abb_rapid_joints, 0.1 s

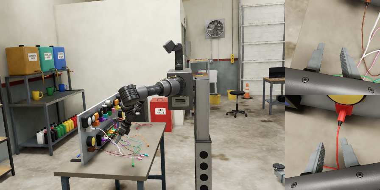R joints 46 71 -69 78 -33 5 -112, 556 -555 920, 55 23 -80, 40 -92 0, 33. L joints 94 51 -123 129 -53 -45 -22, 478 317 984, 50 0 -86, 0 -100 0, 33. Torso joints 857. Base. Camera 25 1906 1584, 16 -97 -17, -99 -15 -5
T_ROB_R: MoveAbsJ [46.4,70.9,-69.0,78.1,-33.0,4.8,-111.7], vmax, fine, tool0;
T_ROB_R: g_MoveTo 32.5;
T_ROB_L: MoveAbsJ [93.5,50.9,-122.6,128.7,-53.2,-44.8,-22.4], vmax, fine, tool0;
T_ROB_L: g_MoveTo 32.6;
Set_torso [856.8];
Set_base [0.0,0.0,0.0];

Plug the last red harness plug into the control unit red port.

T_ROB_R: MoveAbsJ [51.5,68.9,-75.4,66.3,-40.8,24.9,-136.8], vmax, fine, tool0;
T_ROB_L: MoveAbsJ [93.5,51.0,-122.5,128.7,-53.1,-44.8,-22.5], vmax, fine, tool0;
